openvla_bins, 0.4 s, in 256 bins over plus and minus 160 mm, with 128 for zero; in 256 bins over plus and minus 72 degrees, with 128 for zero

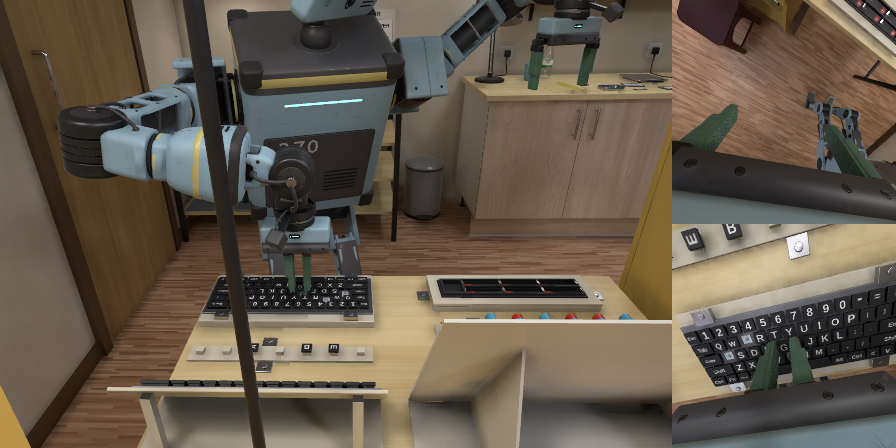R -65 104 804, 2 89 45, -100 0 4, 16. L 461 -295 937, 2 89 46, -96 14 -23, 110. Base. Camera 1357, -2 -89 -46

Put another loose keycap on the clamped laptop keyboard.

131 129 132 128 128 128 30 128 128 128 128 128 128 255 128 128 128
